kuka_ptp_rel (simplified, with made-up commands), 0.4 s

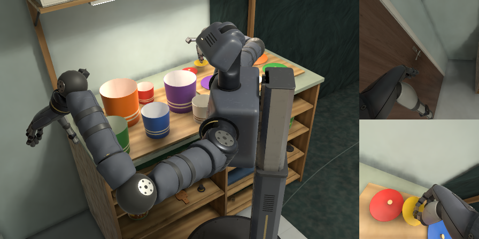R joints 104 112 -105 76 -117 56 -141, 258 -825 76, 0 1 -100, 38 -92 -1, 2, tips 15 33 124, 16 58 126, 7 43 69, -10 40 60, -21 39 55. L joints 117 60 -74 97 86 -98 36, 519 321 405, 0 0 -100, -100 0 0, 96, tips 15 12 123, 21 -106 124, 4 -106 125, -13 -107 122, -28 -104 102. Torso joints 644. Base. Camera -9 1061 1056, 17 -79 -59, -98 -17 -6

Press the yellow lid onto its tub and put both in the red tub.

R: PTP_REL {A1 -2.14, A2 4.73, A3 6.19, A4 20.38, A5 -5.04, A6 10.24, A7 9.76}
R: GRIP(0.5)
R: SET_index({index_x -0.3, index_y -1.0, index_z 0.3})
R: SET_middle({middle_x 0.0, middle_y 0.1, middle_z -3.2})
R: SET_ring({ring_x 0.1, ring_y 1.0, ring_z -2.8})
R: SET_little({little_x -0.5, little_y 0.6, little_z -2.0})
L: PTP_REL {A1 0.34, A2 -0.37, A3 0.07, A4 -0.58, A5 0.07, A6 -0.35, A7 -0.20}
SET_torso({t1 -3.5})
